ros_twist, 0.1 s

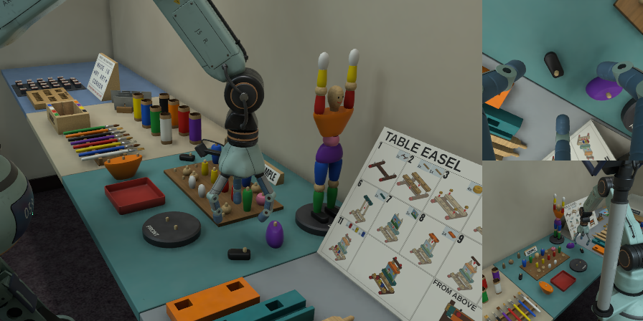R 503 -111 105, -2 0 -100, 91 41 -1, 83, tips 0 -52 146, 42 25 147, -42 25 147. Base. Camera 318 -963 593, 20 90 -40, 98 -20 2

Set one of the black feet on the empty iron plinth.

twist: {linear: {x: 0.004, y: -0.004, z: -0.155}, angular: {x: 0.03, y: -0.01, z: -0.35}}
gripper: {position: 0.060}
thumb: {thumb_x: 0.000, thumb_y: 0.140, thumb_z: -0.020}
index: {index_x: -0.151, index_y: -0.083, index_z: -0.040}
middle: {middle_x: 0.150, middle_y: -0.084, middle_z: -0.041}
cmd_vel: {linear: {x: 0.000, y: 0.000}, angular: {z: 0.00}}
